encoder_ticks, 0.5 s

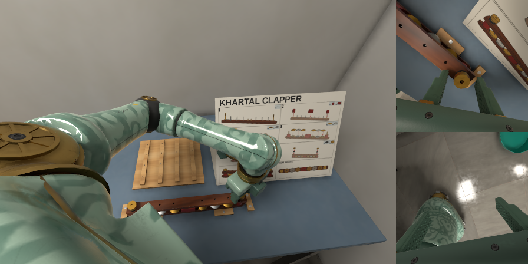R joints 34 -5 116 116 114 121 62, 47 -493 764, -1 0 -100, -72 -69 1, 110. L joints 63 35 -80 115 99 -113 -168, 381 123 885, 0 0 -100, 98 -20 0, 46. Torso joints 360. Base. Head 43 46. Camera 117 55 1398, 51 48 -72, 68 -73 0
2435,1995,3371,3371,3350,3429,2756,110,2765,2447,1139,3352,3170,763,135,46,360,0,0,2048,2538,2568

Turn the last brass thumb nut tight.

2435,1995,3371,3371,3351,3429,2756,110,2856,2471,1138,3408,3287,721,219,46,360,0,0,2048,2537,2568
